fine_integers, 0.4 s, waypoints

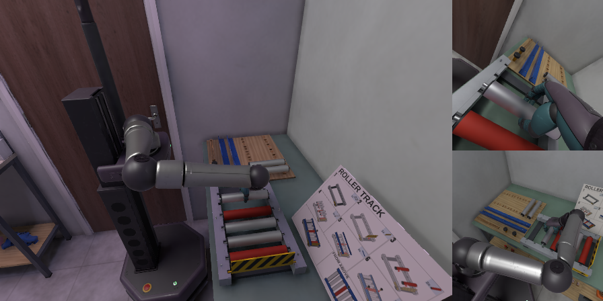R 468 -195 92, -1 4 -100, 2 100 4, 31, tips 15 24 124, 23 70 125, 6 70 125, -10 43 56, -22 42 51. Base. Camera 325 -833 745, 9 83 -55, 99 -13 -3
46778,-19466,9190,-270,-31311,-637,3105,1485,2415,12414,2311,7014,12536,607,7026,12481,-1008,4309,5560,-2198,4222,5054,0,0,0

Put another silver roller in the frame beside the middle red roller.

46770,-19365,8954,-299,-31285,-557,1638,2056,6685,10421,2153,4711,11809,529,4928,11581,-1021,4333,5546,-2159,4222,5044,-9,8,-2
